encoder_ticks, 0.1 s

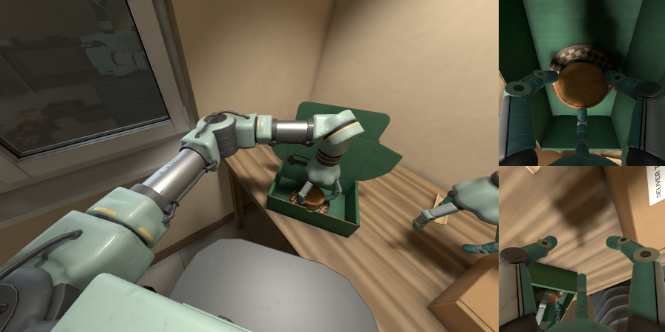R joints 118 68 -110 118 -114 110 29, 402 -359 125, 0 0 -100, -96 29 0, 84, tips 0 -50 147, 43 25 147, -43 25 147. L joints 87 1 -85 84 -132 116 68, 475 -82 53, 0 0 -100, 91 41 0, 78, tips 0 47 146, 41 -24 146, -40 -22 146. Torso joints 260. Base. Camera 105 21 499, 68 21 -70, 29 -96 0
3394,2819,796,3389,752,3305,2380,84,0,-50,147,43,25,147,-43,25,147,3039,2057,1086,2998,541,3373,2818,78,0,47,146,41,-24,146,-40,-22,146,260,0,0,2048

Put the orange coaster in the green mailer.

3395,2820,796,3389,752,3305,2380,84,0,-50,147,43,25,147,-43,25,147,3027,2056,1078,3000,532,3361,2821,64,0,44,146,37,-22,146,-36,-20,146,260,0,0,2048
